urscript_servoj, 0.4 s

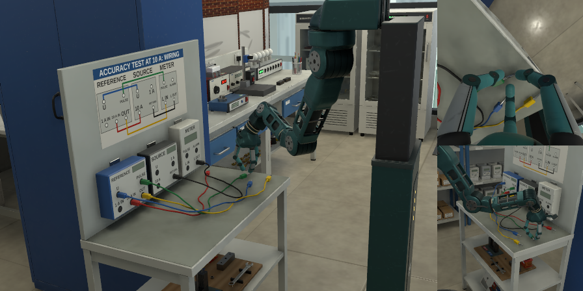R joints 44 25 84 34 -83 127, 468 -283 834, 3 0 -100, -98 -21 -3, 24, tips 0 -21 153, 17 10 153, -17 10 153. Torso joints 676. Base. Camera -275 1485 1535, 42 -86 -30, -90 -43 -5
servoj([0.7626, 0.4287, 1.4577, 0.5864, -1.4500, 2.2225])
rq_move(214)
set_thumb([0.000, -0.021, 0.153])
set_index([0.017, 0.010, 0.153])
set_middle([-0.017, 0.010, 0.153])
set_torso([0.676])
set_base([0.000, 0.000, 0.0000])

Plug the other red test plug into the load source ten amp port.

servoj([0.6419, 0.5907, 1.2035, 0.4991, -1.2634, 2.3600])
rq_move(151)
set_thumb([0.000, -0.039, 0.152])
set_index([0.033, 0.019, 0.152])
set_middle([-0.033, 0.019, 0.152])
set_base([0.000, 0.000, -0.0002])
